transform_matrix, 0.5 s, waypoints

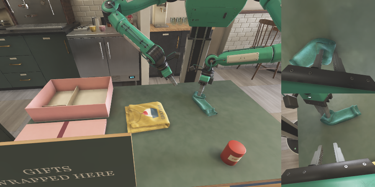R 440 -176 120, -17 55 -82, 96 29 -1, 30. L 390 -2 22, 25 -10 -96, -89 37 -27, 27. Base. Camera 1126 -216 541, -77 -18 -61, -22 98 -2
right matrix: -0.229 0.958 -0.172 0.440 0.784 0.287 0.551 -0.176 0.577 -0.009 -0.817 0.120; gripper: 0.030
left matrix: -0.384 -0.888 0.251 0.390 -0.923 0.370 -0.103 -0.002 -0.001 -0.272 -0.962 0.022; gripper: 0.027
base: 0.000 0.000 0.000

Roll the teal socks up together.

right matrix: -0.229 0.958 -0.172 0.440 0.784 0.287 0.551 -0.176 0.577 -0.009 -0.817 0.119
left matrix: -0.384 -0.860 0.335 0.394 -0.923 0.359 -0.137 -0.003 -0.002 -0.362 -0.932 0.022; gripper: 0.021
